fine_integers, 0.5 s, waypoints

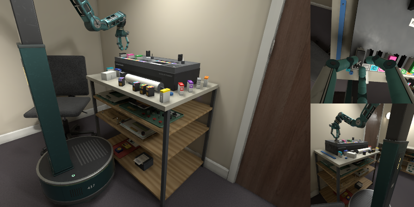R 530 168 999, 8 -9 -99, -19 -98 8, 22, tips 0 -20 153, 16 9 152, -16 9 152. Base. Camera -183 -1149 1107, 58 71 -38, 78 -63 2
53006,16825,99880,30409,-2880,1314,2177,0,-2017,15255,1610,929,15228,-1627,939,15226,0,0,0

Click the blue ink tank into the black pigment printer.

44321,14254,97241,26802,4831,3635,5260,0,-3463,15253,3012,1715,15227,-3013,1716,15225,-12,0,0
